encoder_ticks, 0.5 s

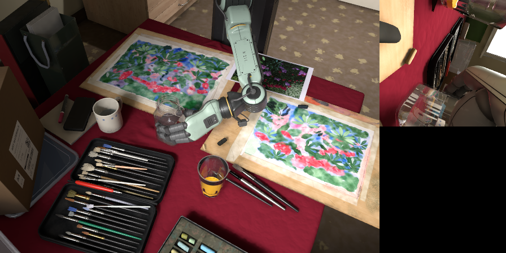R joints -39 10 61 -73 -83 30, 531 64 72, 1 -93 -37, 100 3 -3, 78, tips 22 8 149, 26 105 150, 5 104 150, -17 103 145. Torso joints 753. Camera 1040 436 817, -54 -33 -77, -52 86 0
1601,2166,2740,1218,1100,2391,78,22,8,149,26,105,150,5,104,150,-17,103,145,753

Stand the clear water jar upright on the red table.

1601,2165,2739,1218,1099,2392,98,20,-1,149,27,116,150,6,115,150,-17,113,145,753
